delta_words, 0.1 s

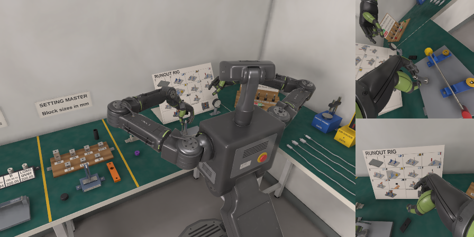R 215 681 1279, -63 76 -15, -24 0 97, 33, tips 15 14 124, 15 80 126, 6 43 74, -10 40 66, -21 39 59. L 61 772 1087, -1 100 -1, -85 -1 -53, 23, tips 15 -28 125, 24 -65 125, 7 -66 125, -9 -41 64, -22 -40 55. Base. Camera 882, 1 57 82, 100 -2 0

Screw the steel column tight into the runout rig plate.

R up 1 open 1t500500500i500500500m500500500r500500500l500500500 L up 1 near 1 ccw 18 close 1t500501500i500500500r499500502l501500502 B500500500
